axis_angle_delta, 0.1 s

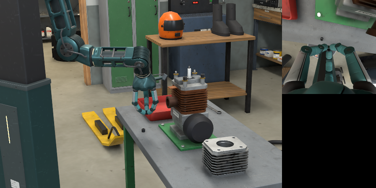R 280 -267 100, 3 -5 -100, -86 -52 0, 8, tips 0 -13 151, 10 6 151, -12 7 151. Base. Camera -1030 -1163 664, 78 55 -30, 57 -82 -3

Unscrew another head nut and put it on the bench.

position: -2.1 -0.6 -4.4; rotation: 0.76 0.59 0.27 1.9; gripper: 0.0; thumb: 0.0 0.7 -0.3; index: -1.3 -0.7 -0.8; middle: 1.2 -0.6 -0.7
base: 0.0 0.0 0.0
